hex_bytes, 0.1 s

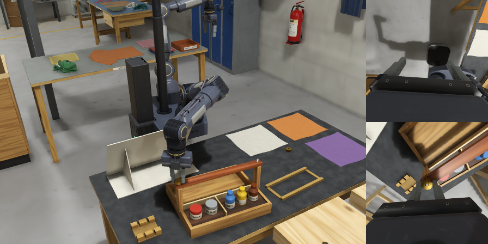R -55 853 1104, 0 100 0, 99 0 -17, 29. L 145 577 2228, 0 100 0, 40 0 -92, 110. Base. Camera 1060, -2 48 88, 100 4 0

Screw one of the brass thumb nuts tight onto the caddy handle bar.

800800800800800800965800800800800800800000800800800
